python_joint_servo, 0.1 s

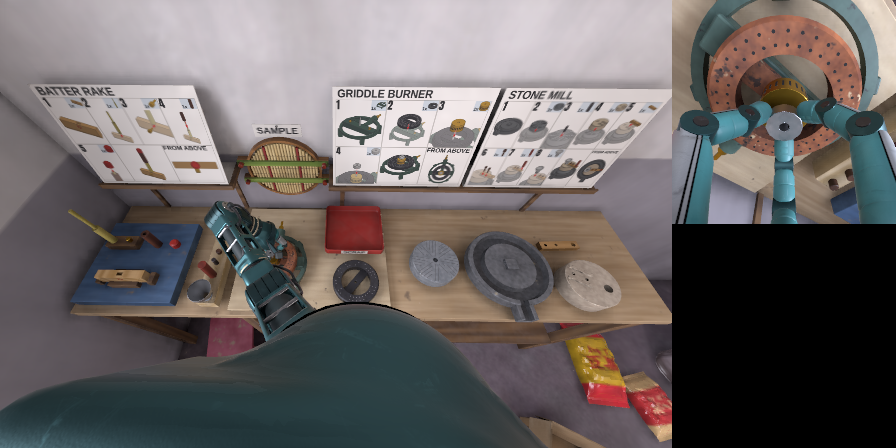R joints -53 36 58 -38 -109 -72, 409 328 941, 0 0 -100, -45 89 0, 26, tips 0 -21 152, 19 11 152, -18 10 152. Torso joints 812. Base. Camera 98 19 1694, 53 14 -84, 26 -97 0
arm.servo_j([-0.923, 0.622, 1.014, -0.662, -1.910, -1.251])
arm.gripper.move(0.026)
arm.move_thumb(0.000, -0.021, 0.152)
arm.move_index(0.019, 0.011, 0.152)
arm.move_middle(-0.018, 0.010, 0.152)
torso.move(0.812)
base.move(0.000, 0.000, 0.000)

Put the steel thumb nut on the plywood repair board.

arm.servo_j([-0.931, 0.561, 1.140, -0.694, -1.835, -1.446])
arm.gripper.move(0.011)
arm.move_thumb(0.000, -0.004, 0.144)
arm.move_index(-0.004, -0.002, 0.139)
arm.move_middle(0.001, -0.001, 0.140)
